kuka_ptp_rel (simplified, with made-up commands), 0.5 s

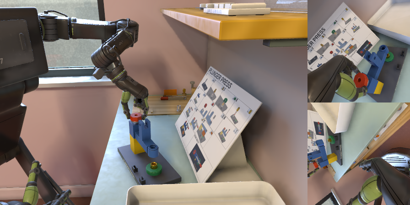R joints 15 32 -10 76 -80 93 -121, 402 -178 102, -37 91 17, 34 31 -89, 96, tips 15 -12 123, 21 106 124, 4 106 125, -13 107 122, -28 104 102. L joints 84 40 -99 117 44 -85 98, 473 142 157, -2 1 -100, -96 -26 2, 21, tips 16 -21 124, 15 -70 125, 7 -45 63, -10 -43 56, -22 -42 51. Torso joints 459. Base. Camera 859 -511 504, -41 84 -37, 90 43 -3

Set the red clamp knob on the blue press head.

R: PTP_REL {A1 0.01, A2 -0.16, A3 -0.12, A4 -0.55, A5 -0.16, A6 -0.06, A7 -0.54}
L: PTP_REL {A1 6.55, A2 10.40, A3 -7.86, A4 -4.70, A5 20.04, A6 39.03, A7 -58.71}
L: GRIP(6.0)
L: SET_thumb({thumb_x -0.3, thumb_y 1.2, thumb_z 0.1})
L: SET_index({index_x -0.3, index_y -1.0, index_z 0.1})
SET_torso({t1 3.1})
